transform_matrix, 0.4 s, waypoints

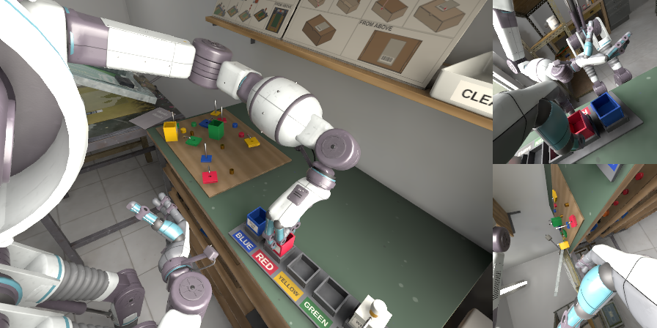R 224 25 907, -29 82 50, 51 57 -64, 119, tips 21 -14 152, 30 130 154, 6 130 154. L 470 -206 856, -1 -2 -100, 99 11 -1, 26, tips 22 -26 153, 22 -89 155, 9 -56 79. Base. Camera 171 -463 1395, 45 63 -63, 83 -56 3
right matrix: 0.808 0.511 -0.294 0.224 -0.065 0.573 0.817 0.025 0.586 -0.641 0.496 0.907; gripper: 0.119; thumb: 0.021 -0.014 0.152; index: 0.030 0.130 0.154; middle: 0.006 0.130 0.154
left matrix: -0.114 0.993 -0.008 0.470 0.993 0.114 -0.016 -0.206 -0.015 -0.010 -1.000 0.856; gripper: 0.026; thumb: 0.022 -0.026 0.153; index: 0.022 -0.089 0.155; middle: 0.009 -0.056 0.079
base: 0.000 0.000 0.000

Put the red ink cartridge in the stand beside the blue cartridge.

right matrix: 0.804 0.510 -0.307 0.224 -0.056 0.578 0.814 0.024 0.592 -0.637 0.493 0.907; middle: 0.006 0.130 0.155
left matrix: -0.123 0.992 0.001 0.470 0.992 0.123 -0.009 -0.205 -0.010 0.000 -1.000 0.856; gripper: 0.036; thumb: 0.022 -0.017 0.153; index: 0.021 -0.098 0.155; middle: 0.009 -0.055 0.083
base: 0.001 0.000 0.000
